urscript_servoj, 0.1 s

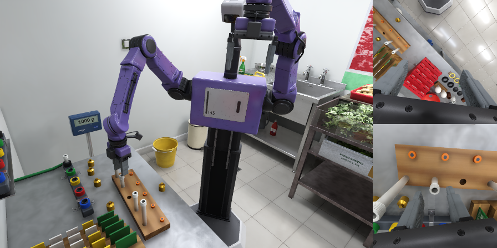R joints 146 20 -7 108 -10 -43 37, 469 -362 118, 0 0 -100, 43 90 0, 42. L joints 159 -5 30 45 57 -151 90, 459 74 581, 0 0 -100, 0 100 0, 94. Torso joints 812. Base. Camera 1106 77 704, -87 -23 -44, -28 96 4
servoj([2.5542, 0.3553, -0.1222, 1.8812, -0.1795, -0.7552, 0.6433]) # right
rq_move(141) # right
servoj([2.7765, -0.0949, 0.5176, 0.7841, 0.9896, -2.6423, 1.5711]) # left
rq_move(0) # left
set_torso([0.812])
set_base([0.000, 0.000, 0.0000])

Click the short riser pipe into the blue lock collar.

servoj([2.4729, 0.3655, -0.1108, 1.8624, -0.2125, -0.6864, 0.6343]) # right
servoj([2.7741, -0.0966, 0.5176, 0.7819, 0.9893, -2.6417, 1.5711]) # left
set_base([0.000, 0.000, 0.0003])
